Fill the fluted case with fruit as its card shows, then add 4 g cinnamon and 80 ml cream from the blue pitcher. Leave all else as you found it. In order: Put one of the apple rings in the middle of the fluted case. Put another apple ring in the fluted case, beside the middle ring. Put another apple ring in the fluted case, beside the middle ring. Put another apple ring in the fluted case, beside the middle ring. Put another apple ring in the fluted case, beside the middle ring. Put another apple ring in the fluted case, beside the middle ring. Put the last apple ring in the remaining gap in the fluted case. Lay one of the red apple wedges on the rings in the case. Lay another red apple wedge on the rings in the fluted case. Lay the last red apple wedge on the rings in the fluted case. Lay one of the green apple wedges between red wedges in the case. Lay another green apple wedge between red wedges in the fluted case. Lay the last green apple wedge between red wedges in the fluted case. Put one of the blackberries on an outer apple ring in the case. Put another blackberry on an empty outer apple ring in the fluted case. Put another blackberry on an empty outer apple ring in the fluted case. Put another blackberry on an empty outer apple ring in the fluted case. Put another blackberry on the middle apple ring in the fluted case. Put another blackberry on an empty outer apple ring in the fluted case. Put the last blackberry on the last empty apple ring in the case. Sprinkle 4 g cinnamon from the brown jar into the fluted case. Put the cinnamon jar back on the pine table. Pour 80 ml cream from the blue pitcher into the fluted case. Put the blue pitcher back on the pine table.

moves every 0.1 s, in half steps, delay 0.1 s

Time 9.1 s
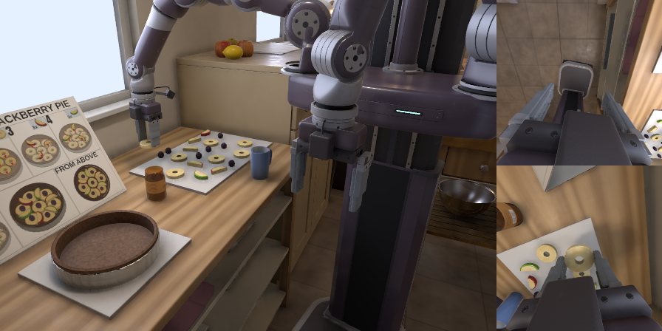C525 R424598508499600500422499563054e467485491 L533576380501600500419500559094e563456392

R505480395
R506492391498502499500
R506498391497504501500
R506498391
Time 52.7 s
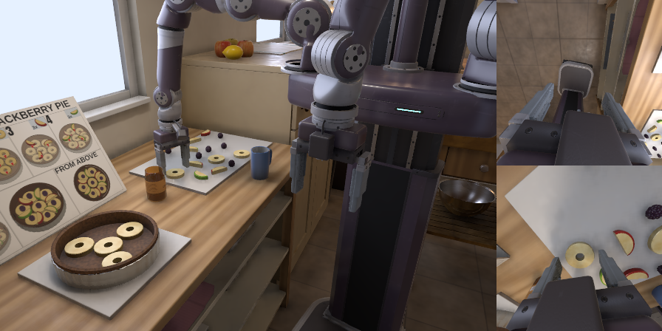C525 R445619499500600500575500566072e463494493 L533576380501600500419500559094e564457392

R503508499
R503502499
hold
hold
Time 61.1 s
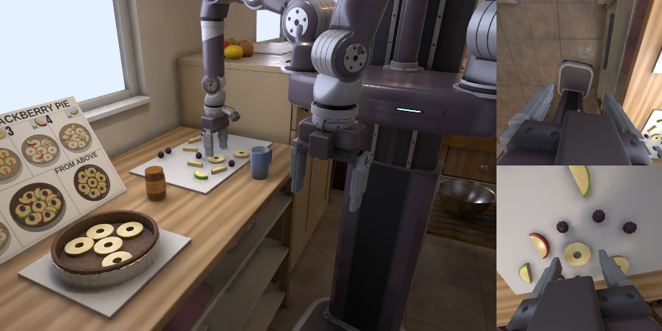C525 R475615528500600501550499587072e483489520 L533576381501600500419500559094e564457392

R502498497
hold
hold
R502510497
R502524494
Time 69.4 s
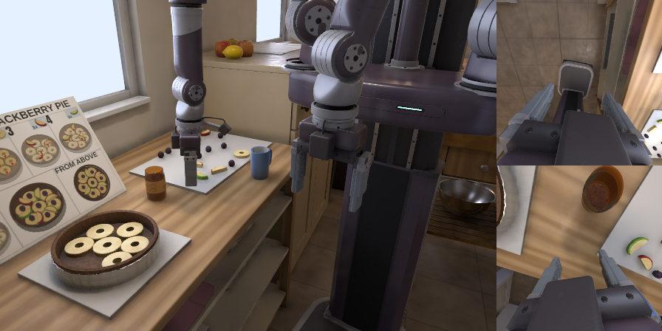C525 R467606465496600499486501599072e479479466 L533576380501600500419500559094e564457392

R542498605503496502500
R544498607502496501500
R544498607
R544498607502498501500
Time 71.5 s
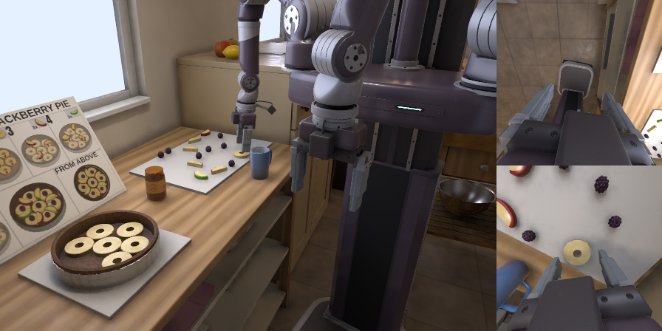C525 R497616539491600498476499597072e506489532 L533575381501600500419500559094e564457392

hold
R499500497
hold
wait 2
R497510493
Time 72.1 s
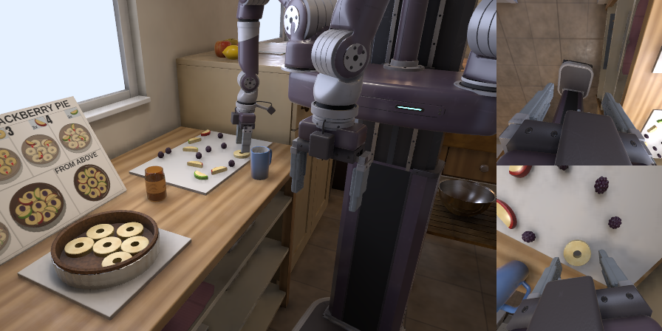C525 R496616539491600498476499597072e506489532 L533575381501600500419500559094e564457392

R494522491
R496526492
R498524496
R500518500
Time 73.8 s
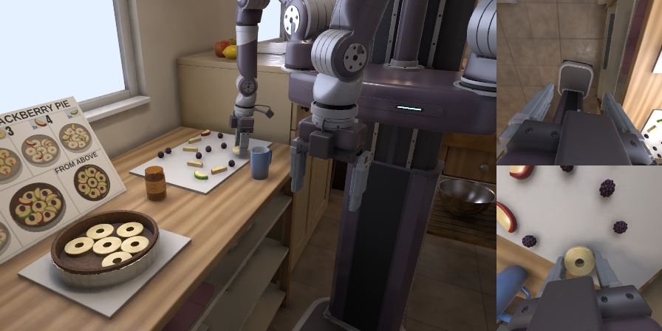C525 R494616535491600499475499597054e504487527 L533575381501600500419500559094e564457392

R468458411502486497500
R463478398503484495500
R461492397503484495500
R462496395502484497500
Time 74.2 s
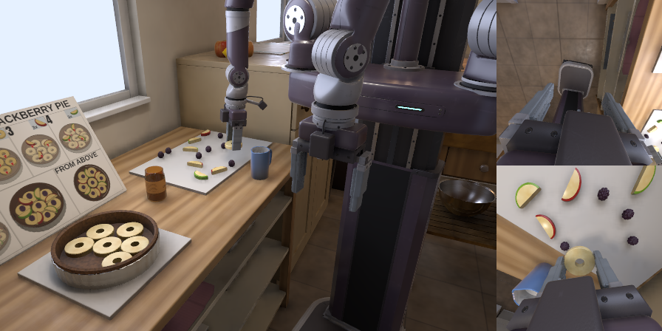C525 R487608518494600501465497594054e497482506 L533576380501600500419500559094e564457392

R460498394500484500500
R460500394498484503500
R460500394498484503500
R460498394498484503500
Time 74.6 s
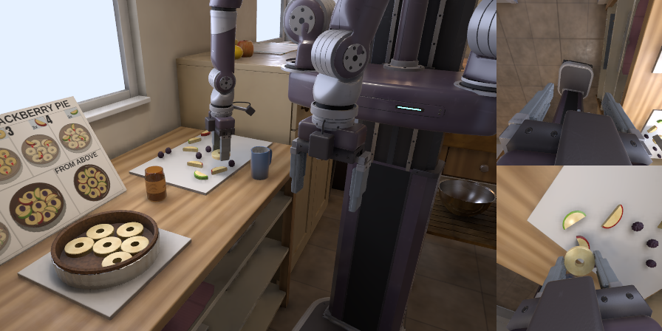C525 R480608499495600503456495590054e494482491 L533576380501600500419500559094e564457392

R460498394498484503500
R459500396498484503500
R456500396498484503500
R455498395496484502500
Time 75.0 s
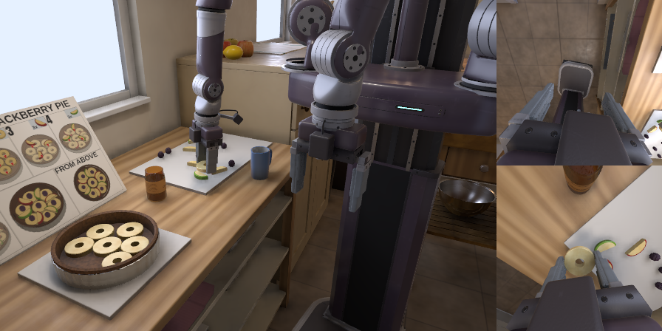C525 R469608475493600502445494583054e488483470 L533576380501600500419500559094e564457392

R455498398496484502500
R453500401497484501500
R449500403499484502500
R448498405499484502500
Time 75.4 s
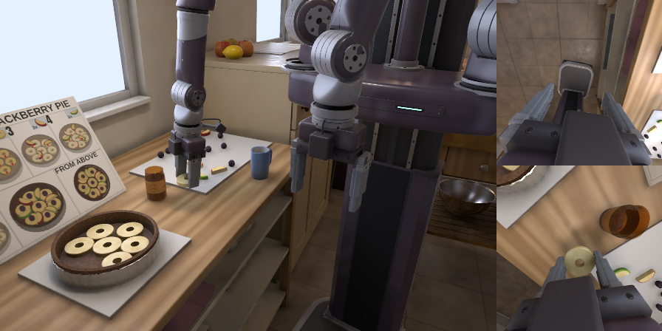C525 R460608456492600501437494577054e481483458 L533576380501600500419500559094e564457392

R446498408497484501500
R448498412497486501500
R452500417497486501500
R455498419499486502500
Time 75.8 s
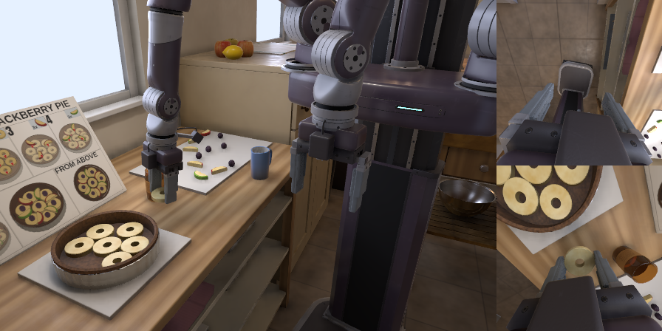C525 R448608437492600500429494570054e471483443 L533576380500600500419500559094e564457392

R456498415499486502500
R450496409497484501500
R447496407496484499500
R446498408494484498500
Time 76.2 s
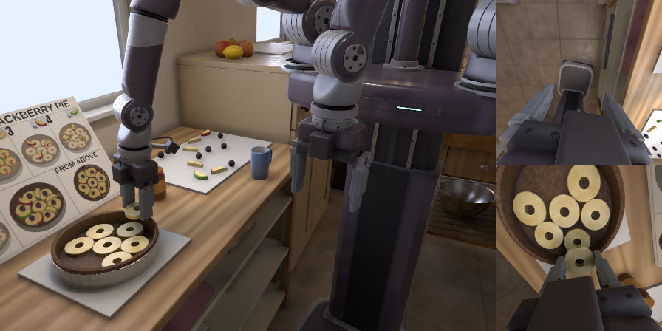C525 R436608417492600499421495561054e469490431 L533576380500600500419500559094e564457392

R446500411494486498500
R450500413494486498500
R458502426494484498500
R466504439496484499500
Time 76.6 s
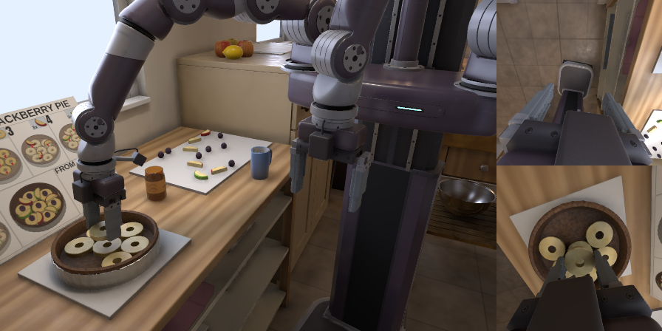C525 R426609400494600495415498553054e469499427 L533576380501600500419500559094e564457392

R477506456497488501500
R487504472497490501500
R494502487
R499500497499498502500
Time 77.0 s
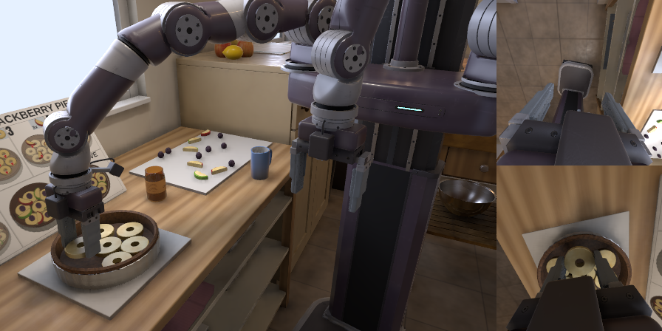C525 R420610389496600492410500544054e469512424 L533576380501600500419500559094e564457392

R502498501
hold
hold
hold
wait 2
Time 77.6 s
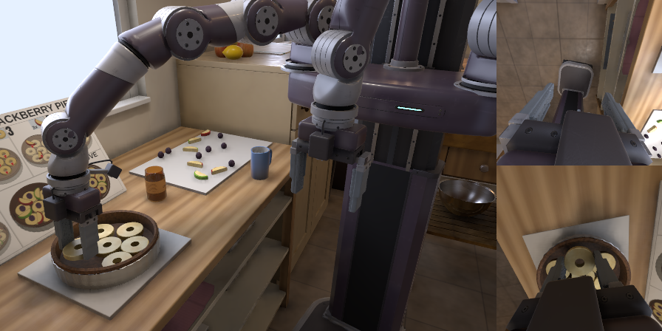C525 R419610389496600492410500544054e469512424 L533576380501600500419500559094e564457392

R506496502
hold
hold
hold
R510510499
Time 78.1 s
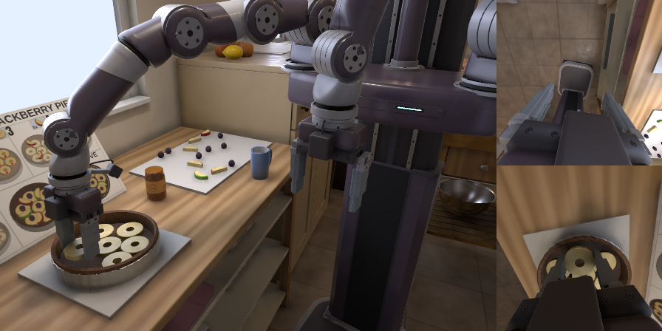C525 R420610389496600492410500544054e469512424 L533576380501600500419500559094e564457392

R516524498
R513528499
R506524502
R503516502
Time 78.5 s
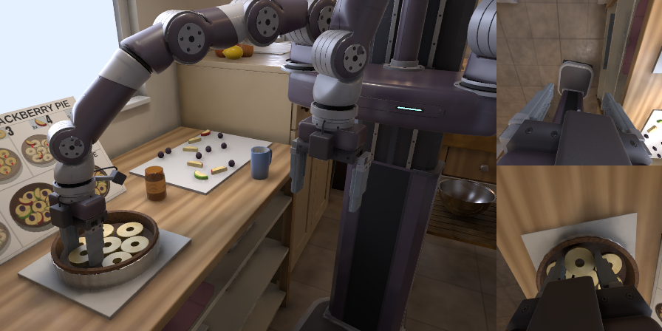C525 R421615389496600492410500544054e470516424 L533576380501600500419500559094e564457392

R502510501500500500514
R503504499499500502510
R504504501
hold
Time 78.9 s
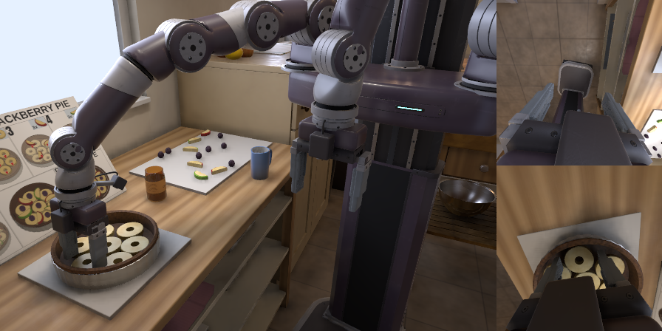C525 R421617389496600491410500544068e470517424 L533576381501600500419500559094e564457392

hold
hold
R505486503502502501500
R504466508504502501500
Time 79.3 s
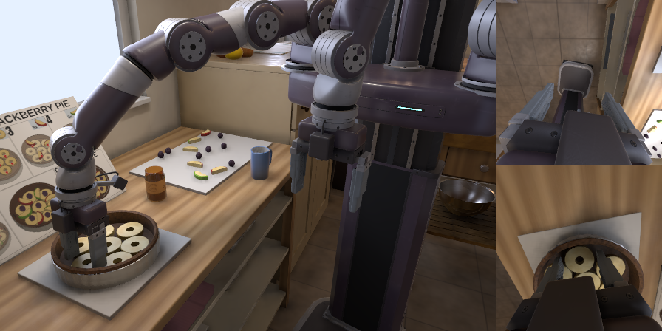C525 R422616389496600492410500544064e470516424 L533576380501600500419500559094e564457392

R504436522
R512422544504500498500
R518428574504500498500
R522450597507498497460
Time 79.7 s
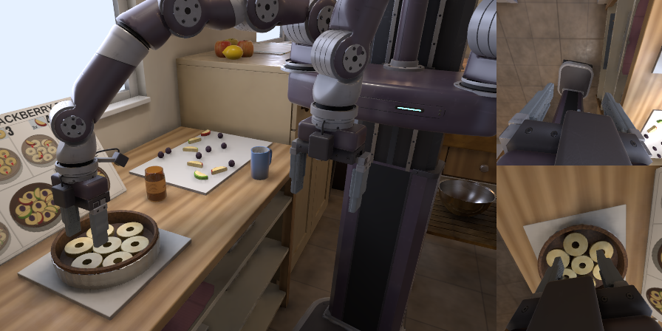C525 R423603398496600494411499545064e469497427 L533576380501600500419500559094e564457392

R524474612508498496460
R524490615508500496460
R524498615508500496476
R524498615508500496500
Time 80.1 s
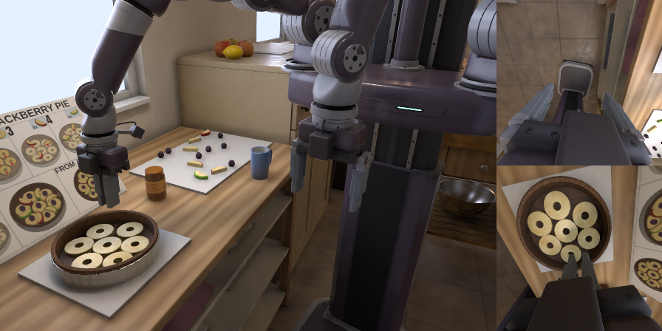C525 R427600421498600498410499544000e467486438 L533576380501600500419500559094e564457392

R525498618508500496500
R523498617508500496500
R524498615508500496500
R524498615507500497500
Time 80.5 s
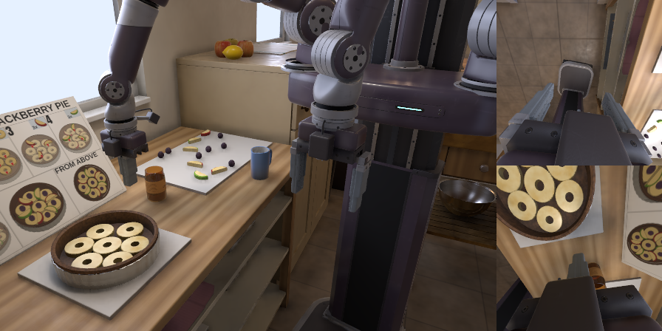C525 R432600446501600503410500544000e465481452 L533576380501600500419500559094e564457392

R525498618507500497500
R525498618509500497500
R525498618509500497500
R524498615508500496500
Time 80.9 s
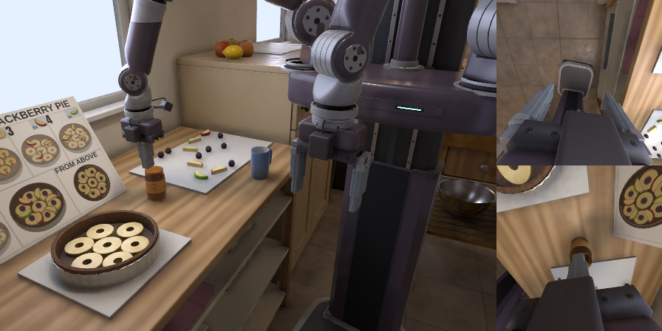C525 R437600470503600507410499544000e465479466 L533576380501600500419500559094e564457392

R523496617508500496500
R525496618508500498500
R525498618508500498500
R523498617509500497500
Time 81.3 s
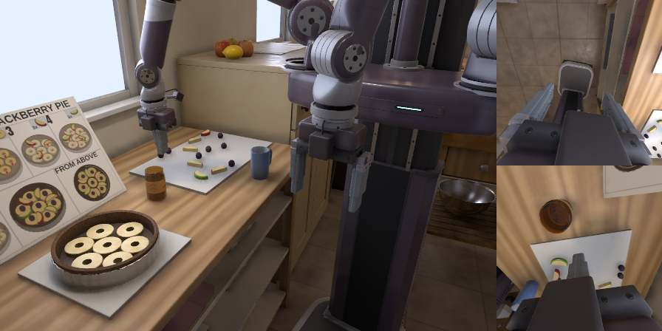C525 R441600491505599510410500544000e466478478 L533576380501600500419500559094e564457392

R523496617509500497500
R523496617508500496500
R524496619508500496500
R525496618508500498500
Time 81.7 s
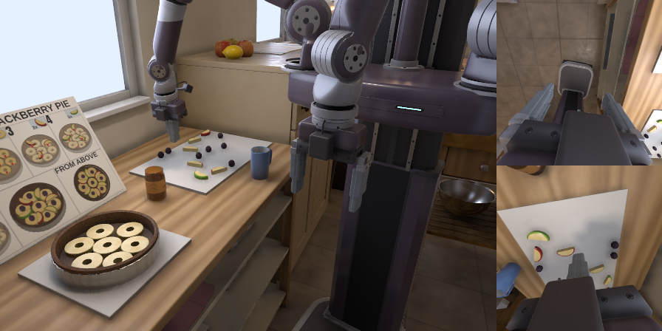C525 R445600518508599515410500544000e470480497 L533576380501600500419500559094e564457392

R526496616508500498500
R525496618509500497500
R525498618508500496500
R524498615508500496500
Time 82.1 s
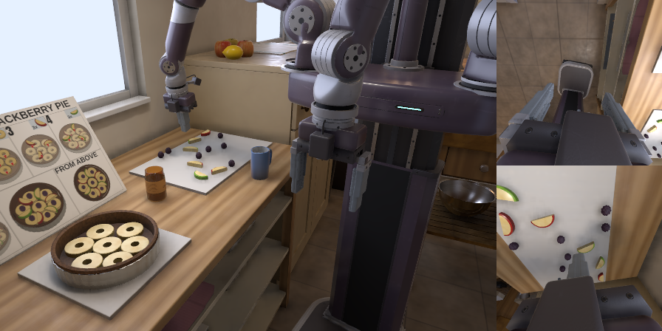C525 R450599543509598519410500544000e476484510 L533576380500600500419500559094e564457392

R524498615508500498500
R524500615508500498500
R524512615509500497500
R525524610508500496500
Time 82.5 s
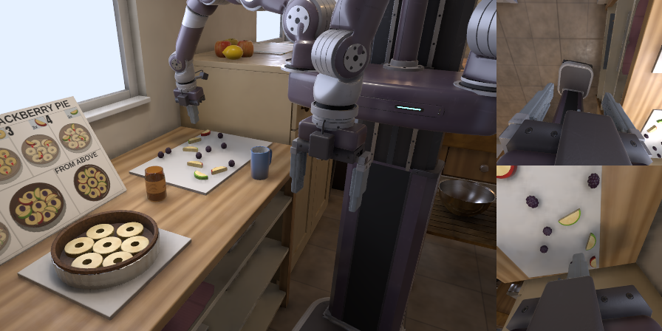C525 R454601567511596524410500544000e481493521 L533575381500600500419500559094e564457392

R523540602507500497500
R520550593508500498500
R516550573509500497500
R513544557509498497500
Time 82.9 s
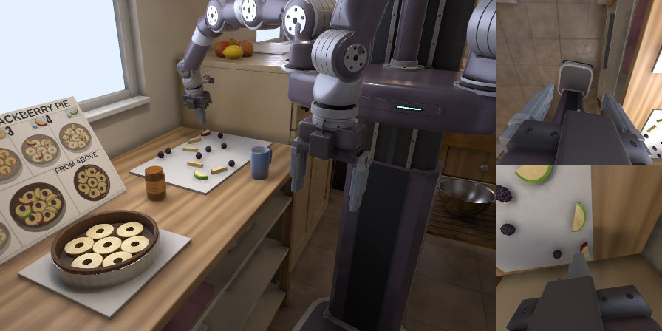C525 R458611586514595527410501544000e486513528 L533575381500600500419500559094e564457392

R509534540508498498500
R508524524507500500500
R505512511
R502504504
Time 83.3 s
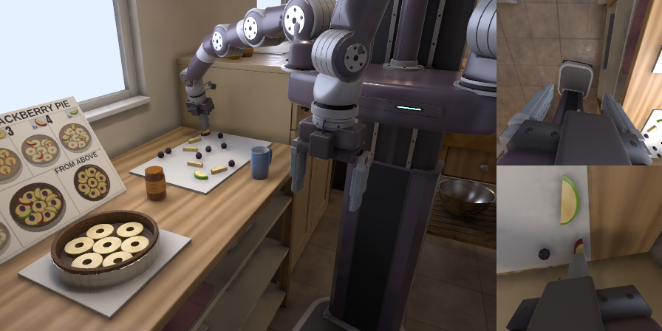C525 R459617592515594531410500543000e488526528 L533575381500600500419500559094e564457392

hold
hold
hold
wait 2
R501496496
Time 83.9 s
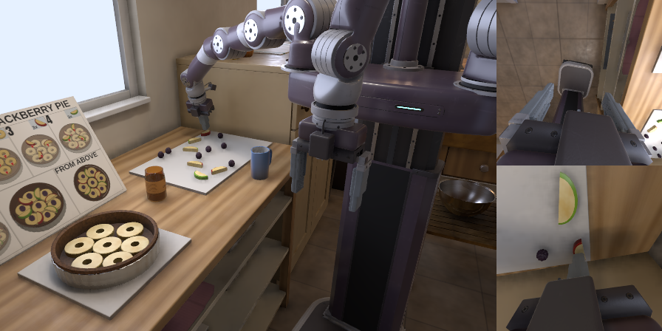C525 R459617592514594531410499543000e488527528 L533576381501600500419500559094e564457392

hold
R501498496
hold
hold
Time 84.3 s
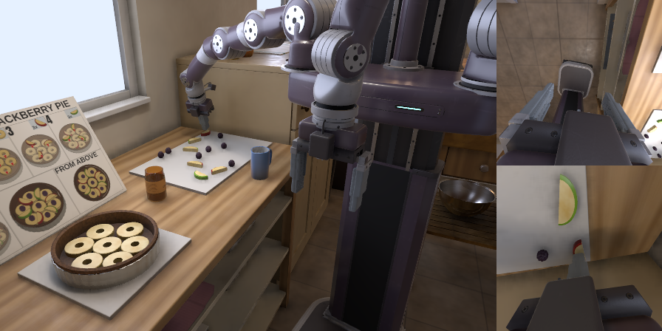C525 R459617592514594531410499543000e488527528 L533576381501600500419500559094e564457392

R504496498
L501504498
R502494497e497492505 L501512498e499512502
Re494488506 L501520498e501522503
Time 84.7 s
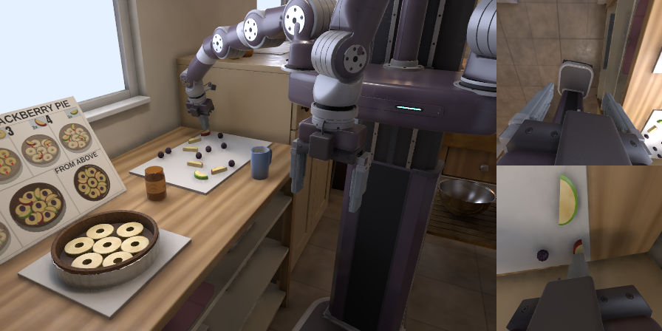C525 R459617592514594531410499543000e488525528 L533577381500600500419500559094e564458392

R501496498e494490506 L503526499e502528501
Re497494505 L503532499e499532502
Re498496503 L501536498e499538502
Re499498502 L499536497e499538502
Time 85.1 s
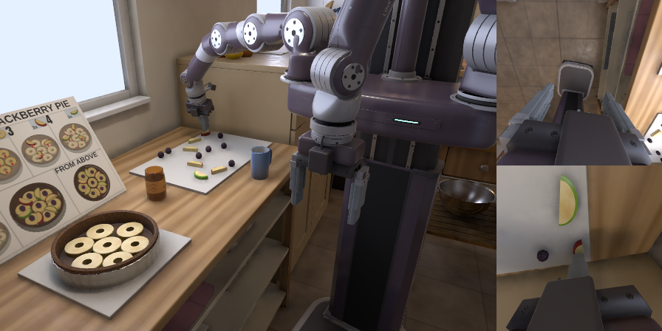C525 R459617592514594532410499543000e487523529 L533584381501600500419500559094e564465392

Re499502502 L501536498e499538502
Re500504500 L503534499e502536501
R502498497e500506500 L503530499e502532501
Re501508498 L501522498e500524500
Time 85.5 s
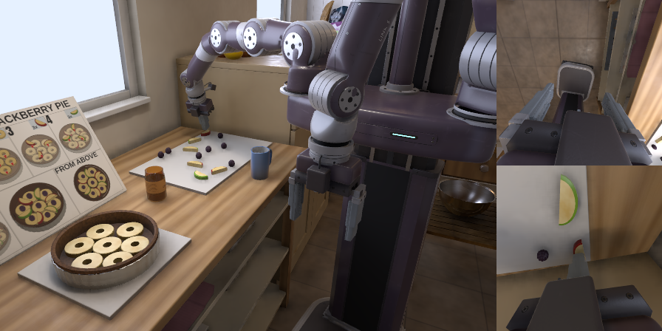C525 R459617592514594532410499543000e487522529 L533591381501600500419500559094e564472392

R501500498e500508500 L501514498e500516500
Re500506500 Le500508500
hold
hold
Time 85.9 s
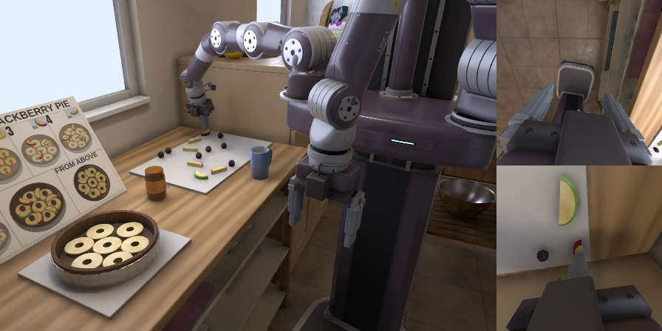C525 R459617592514594531410499543000e487523529 L533593381501600500419500559094e564474392

R504496498491500503538
R504492498484500506500
R502494497487500506500
R501496498
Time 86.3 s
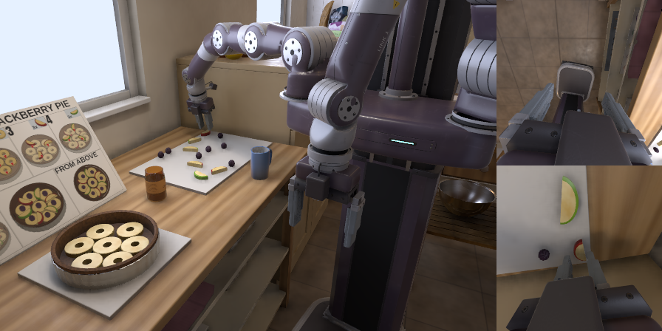C525 R459616592512596524410500543038e488524531 L533593381501600500419500559094e564474392

hold
hold
hold
R503510502500498500500
R506522506500496500500
